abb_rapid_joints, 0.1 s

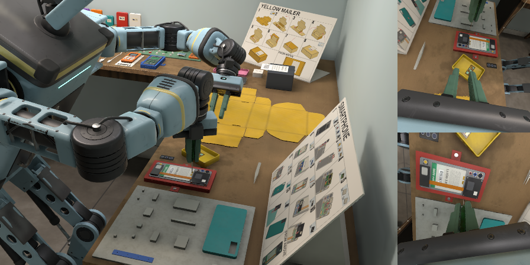R joints 118 17 -81 92 -93 97 139, 512 -34 97, 1 1 -100, 90 44 1, 8. L joints 112 55 -78 97 -57 68 -59, 529 181 126, -4 -72 -70, -100 6 -1, 20. Torso joints 346. Base. Camera 728 -940 676, -19 86 -48, 97 24 4
T_ROB_R: MoveAbsJ [118.1,17.2,-81.1,92.3,-92.9,97.1,138.6], vmax, fine, tool0;
T_ROB_R: g_MoveTo 7.8;
T_ROB_L: MoveAbsJ [111.6,55.2,-77.7,96.9,-57.1,68.0,-58.9], vmax, fine, tool0;
T_ROB_L: g_MoveTo 20.3;
Set_torso [345.5];
Set_base [0.0,0.0,0.0];

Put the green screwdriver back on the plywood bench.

T_ROB_R: MoveAbsJ [117.6,18.7,-79.7,93.4,-92.5,95.1,119.8], vmax, fine, tool0;
T_ROB_R: g_MoveTo 0.0;
Set_base [0.0,0.1,0.0];
